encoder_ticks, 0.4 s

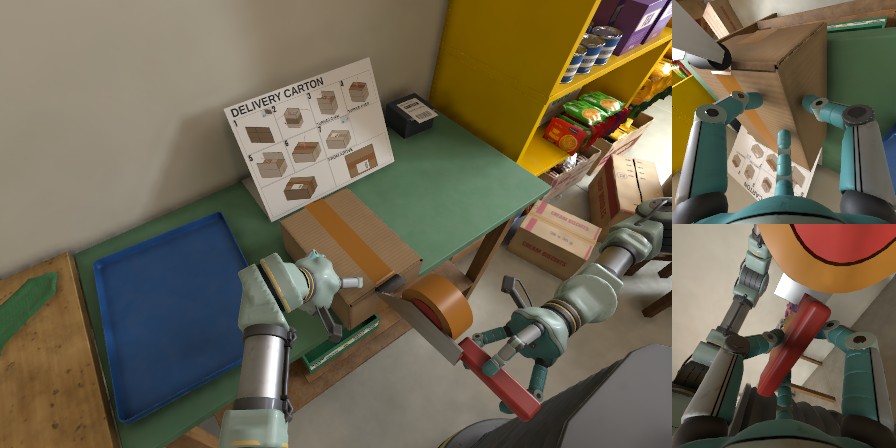R joints 61 36 -91 132 -35 -10 -74, 329 106 174, 6 100 6, -10 7 -99, 48, tips 0 -8 145, 28 23 145, -45 28 146. L joints 86 45 -85 80 -89 73 117, 615 189 119, 20 -57 -79, -26 75 -61, 52, tips 0 32 147, 32 -17 147, -29 -16 147. Torso joints 271. Base. Camera 320 380 733, 52 -35 -78, -57 -82 -2
2743,2462,1013,3552,1649,1929,1211,48,0,-8,145,28,23,145,-45,28,146,3032,2563,1078,2953,1032,2881,3382,52,0,32,147,32,-17,147,-29,-16,147,271,0,0,2048

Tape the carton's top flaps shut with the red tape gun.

2534,2456,1095,3492,1442,2048,1080,33,0,6,138,31,8,144,-41,19,145,3027,2555,1069,2949,1024,2879,3384,37,0,32,147,26,-8,146,-31,-15,147,271,0,0,2048
